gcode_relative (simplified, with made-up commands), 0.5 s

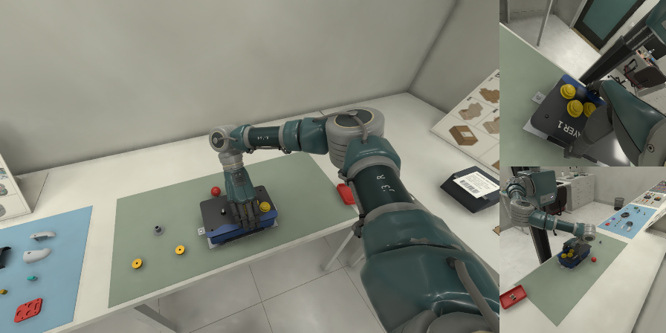R 474 -149 50, -5 -2 -100, -100 -1 5, 96, tips 15 -20 119, 21 114 120, 4 112 122, -12 112 119, -28 105 101. Base. Head -20 46. Camera 129 -31 608, 65 -24 -72, -34 -94 0

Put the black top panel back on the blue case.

G91 G1 X-0.5 Y1.5 Z2.3
M100 (thumb) 0.3 -1.3 -0.8
M100 (index) -0.8 0.0 0.0
M100 (middle) 0.5 1.0 -0.9
